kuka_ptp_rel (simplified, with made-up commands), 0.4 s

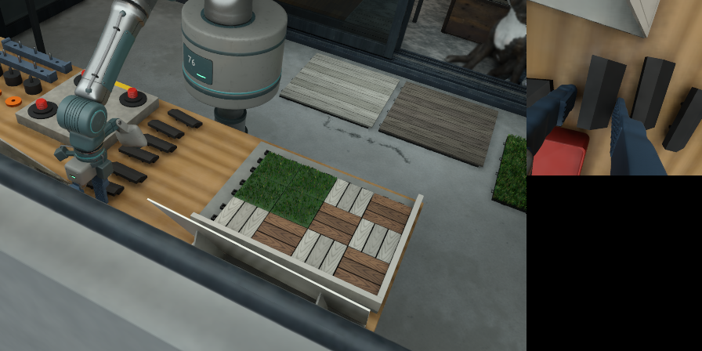R joints -23 71 55 0 55 -84, 696 290 16, -1 0 -100, -95 -30 1, 54. Torso joints 282. Base. Camera 1064 1111 919, -55 -48 -68, -71 70 8

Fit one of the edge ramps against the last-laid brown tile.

PTP_REL {A1 0.00, A2 0.32, A3 -0.64, A4 -0.06, A5 0.50, A6 0.04}
GRIP(32.4)
